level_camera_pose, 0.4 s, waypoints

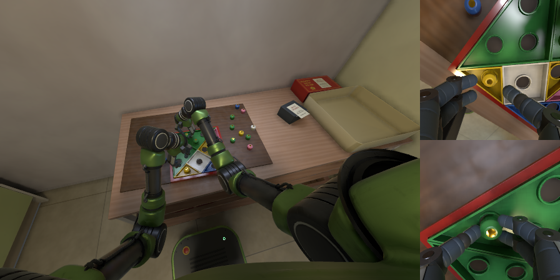R -134 664 535, 0 100 0, 97 0 -24, 20, tips 0 -19 145, 12 18 147, -12 18 146. L -126 593 332, 0 100 0, 69 0 72, 32, tips 0 25 145, 12 -25 146, -12 -24 147. Base. Camera 714, 0 80 60, 100 0 0
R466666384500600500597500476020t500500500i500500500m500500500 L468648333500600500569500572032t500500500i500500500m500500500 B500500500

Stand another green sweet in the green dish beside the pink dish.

Rt500499500i500501500m500501500 L468648333500600500569500572031t500499500m500501500
